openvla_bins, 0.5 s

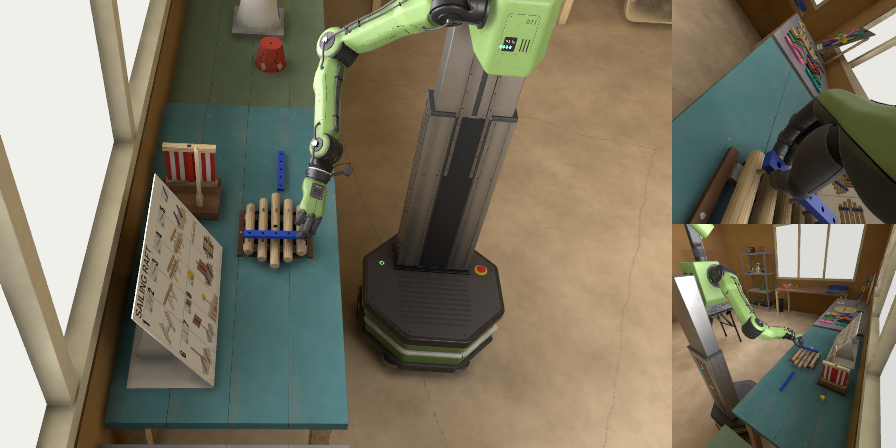R -86 20 1922, -42 75 51, 7 59 -80, 14, tips 14 32 124, 23 62 125, 6 60 125, -11 43 56. Base. Camera 1482, 8 -69 -72

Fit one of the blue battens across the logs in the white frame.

127 135 137 126 129 127 1 128 128 128 128 128 128 128 128 128 128 128 128 128 128 128
